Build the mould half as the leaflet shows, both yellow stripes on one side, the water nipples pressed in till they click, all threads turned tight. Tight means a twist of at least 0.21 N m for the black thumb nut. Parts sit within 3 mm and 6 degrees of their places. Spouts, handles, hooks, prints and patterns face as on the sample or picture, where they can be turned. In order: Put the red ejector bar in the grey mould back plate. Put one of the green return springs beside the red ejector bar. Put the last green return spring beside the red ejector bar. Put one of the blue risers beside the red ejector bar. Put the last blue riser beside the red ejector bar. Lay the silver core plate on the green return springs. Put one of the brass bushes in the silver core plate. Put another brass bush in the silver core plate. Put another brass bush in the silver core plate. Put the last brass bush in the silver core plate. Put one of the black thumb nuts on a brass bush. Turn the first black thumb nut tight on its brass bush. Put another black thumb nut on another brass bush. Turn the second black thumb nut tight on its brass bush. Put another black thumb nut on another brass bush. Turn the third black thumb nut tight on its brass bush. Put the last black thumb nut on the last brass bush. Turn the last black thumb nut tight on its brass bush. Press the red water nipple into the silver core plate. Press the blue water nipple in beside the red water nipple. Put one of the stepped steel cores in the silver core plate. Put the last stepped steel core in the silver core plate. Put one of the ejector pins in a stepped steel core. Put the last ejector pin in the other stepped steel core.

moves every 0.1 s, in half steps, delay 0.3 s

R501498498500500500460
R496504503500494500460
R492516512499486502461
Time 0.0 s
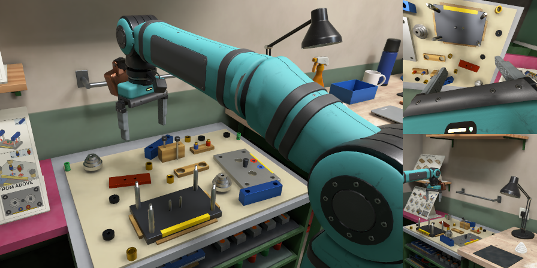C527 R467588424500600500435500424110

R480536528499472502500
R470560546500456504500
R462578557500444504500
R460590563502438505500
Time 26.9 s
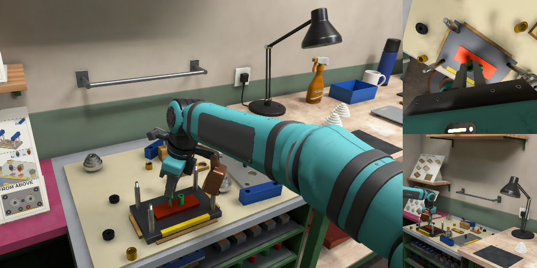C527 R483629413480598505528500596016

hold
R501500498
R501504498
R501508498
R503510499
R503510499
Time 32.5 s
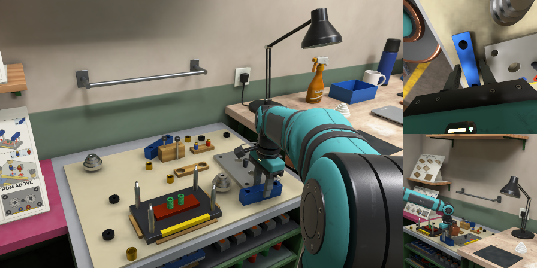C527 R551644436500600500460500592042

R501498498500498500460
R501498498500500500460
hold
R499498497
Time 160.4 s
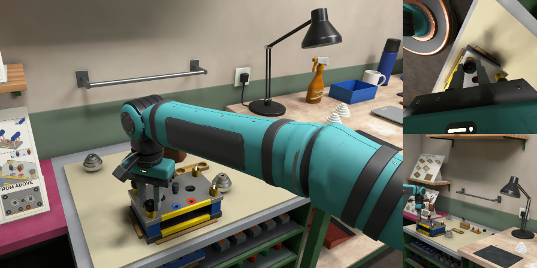C527 R474624394500600500412500548027

R501500498500632500500
R501500498500632500500
R501500498500630500500
R501500498500624500513
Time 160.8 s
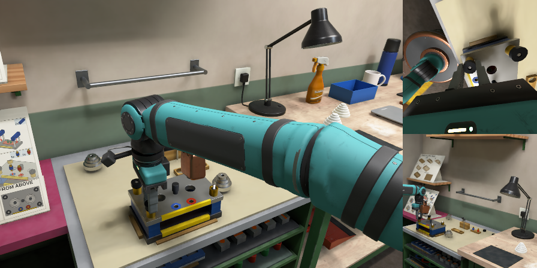C527 R474624394500600500476500597027

R501500498500586500500
hold
hold
R501496498500494500500
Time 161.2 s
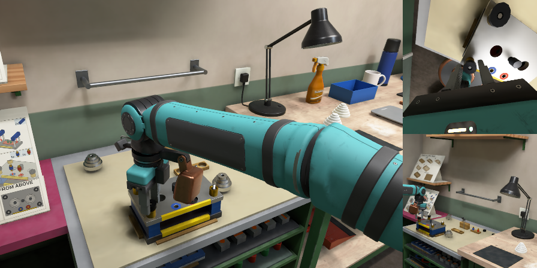C527 R474624393500600500549500587040

R501496498500454500500
R501498498500412500500
R502498501500382500500
R502498501500372500500
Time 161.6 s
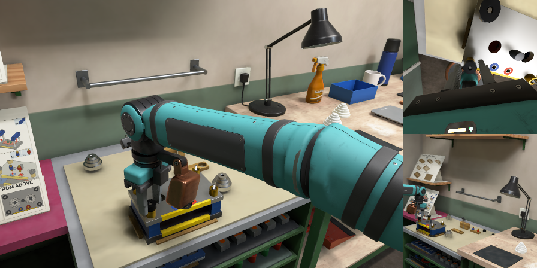C527 R474624393500600500546500589040

R501498498500370500500
R501498498500370500500
R501498498502370501500
R503498499502370501500
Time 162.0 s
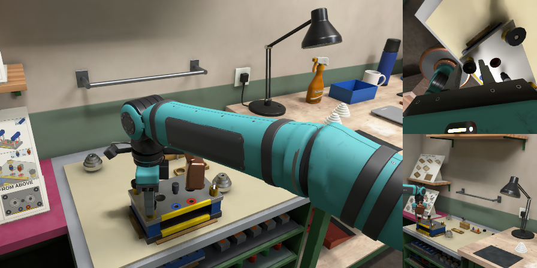C527 R474624394500600499471501596040

R503498499500370500500
R501498498500370500500
R501498498500370500500
R501498498499370502500
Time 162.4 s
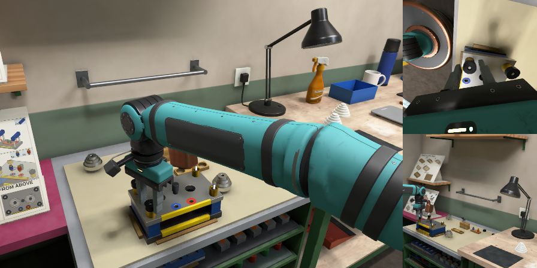C527 R474624394500600500410500544040

R503498499499372502500
R503498499499372502500
R503498499500370500500
R501498498500370500500
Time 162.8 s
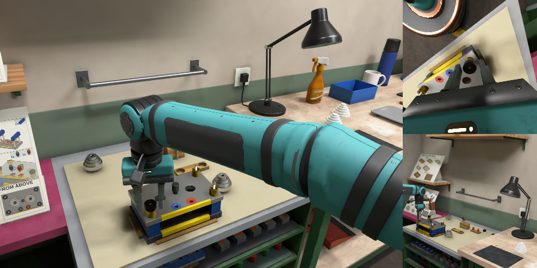C527 R473624394500600500406500465040

R501498498500370500500
R501498498499370502500
R503498499499370502500
R502498501499372502500
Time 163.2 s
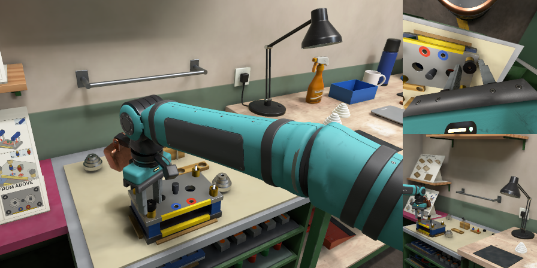C527 R473624393501600500461500408040

R500498500500372500500
R501498498500370500500
R501498498500370500500
R503498499500370500500
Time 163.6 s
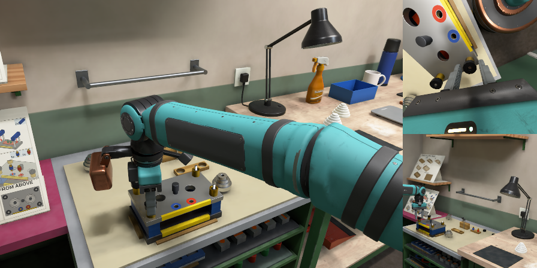C527 R474624394500600500540500408040

R503498499500370500500
R501498498500370500500
R501498498500372500500
R500498500500378500500
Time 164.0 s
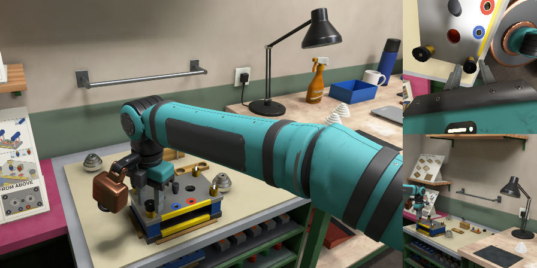C527 R474624394500600501594500467040

R500498500500408500500
R501498498500442500460
R501498498501472498500
hold
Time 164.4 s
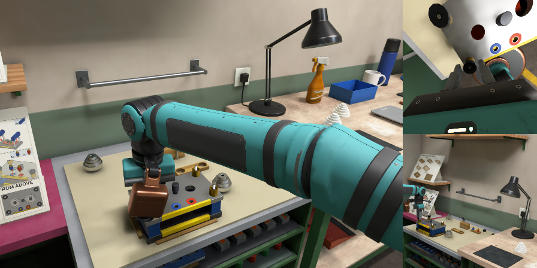C527 R473624394499600500592501539040

hold
hold
hold
hold
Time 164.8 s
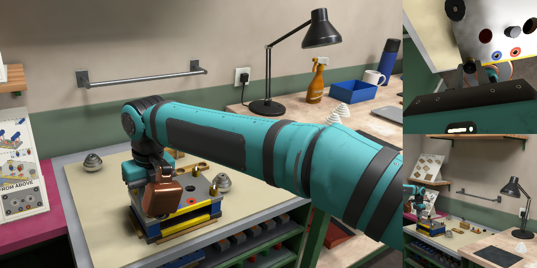C527 R474624394500600500586500551027

R501498498500546500500
R501498498500592500500
R501498498500626500500
R501500498500632500500
R501500498500632500500
R501500498500630500500
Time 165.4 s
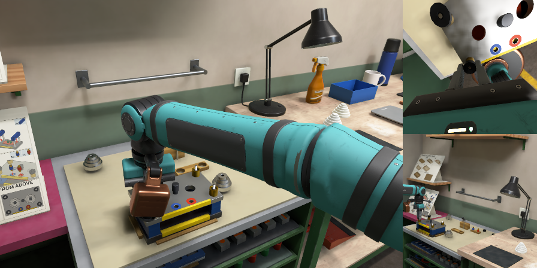C527 R474624394500600500600500508027

R501500498500630500500
R501500498500632500500
R501500498500632500500
R501500498500632500500
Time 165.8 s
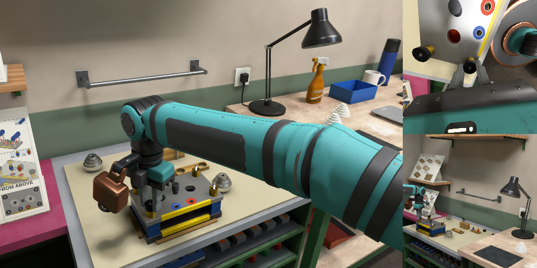C527 R474624394500600501574500432027

R501500498500632500500
R501500498500632500500
R501500498500632500500
R501500498500632500500
